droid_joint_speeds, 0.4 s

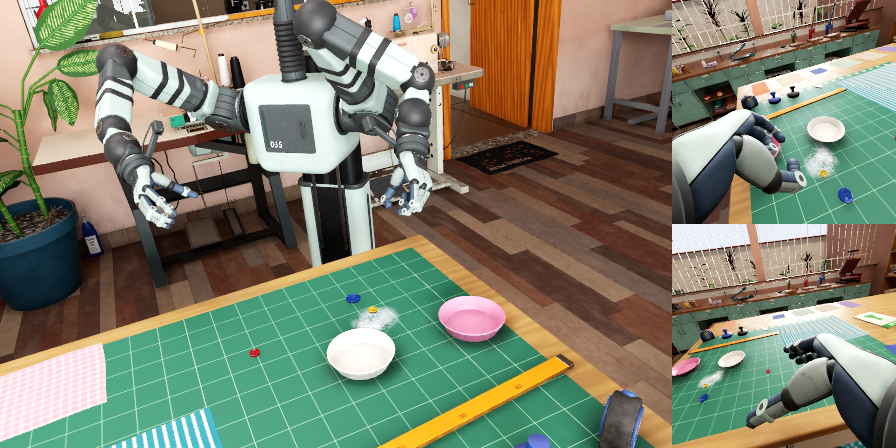R joints 134 28 30 101 -19 -10 7, 552 -6 206, -17 82 -54, 97 23 5, 81, tips 13 -10 103, 18 89 104, 3 90 105, -11 90 102. L joints 141 -12 -69 134 -67 19 30, 452 371 170, 48 -38 -79, -65 -76 -3, 16, tips 14 -19 91, 14 -58 92, 5 -36 63, -9 -34 56. Torso joints 678. Camera 1252 638 580, -81 -39 -45, -38 92 -11

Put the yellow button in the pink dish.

[0.01, 0.00, 0.00, 0.00, 0.00, 0.00, 0.00, 0.00, 0.000, 0.000, 0.000, 0.000, 0.000, 0.000, 0.000, 0.000, 0.000, 0.000, 0.000, 0.000, -0.47, -0.06, 0.42, -0.33, 0.37, 0.28, 0.20, 0.83, -0.001, 0.001, 0.000, 0.001, -0.001, 0.000, 0.001, 0.000, -0.001, 0.000, 0.000, 0.000, -0.002]
